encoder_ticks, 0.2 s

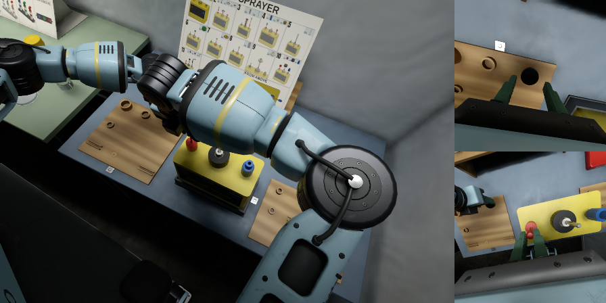R joints 131 12 -96 101 92 -84 84, 469 15 267, 20 2 -98, 8 -100 0, 15. L joints 108 32 -100 78 -94 75 -129, 579 207 69, -1 0 -100, 7 -100 0, 55. Torso joints 407. Base. Camera 222 -203 769, 43 19 -88, 49 -87 6
3541,2187,960,3197,3094,1097,3005,15,3277,2412,915,2933,981,2901,582,55,407,0,0,2048

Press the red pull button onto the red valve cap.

3535,2187,956,3198,3088,1101,3007,0,3271,2411,913,2928,977,2894,579,55,407,0,0,2048
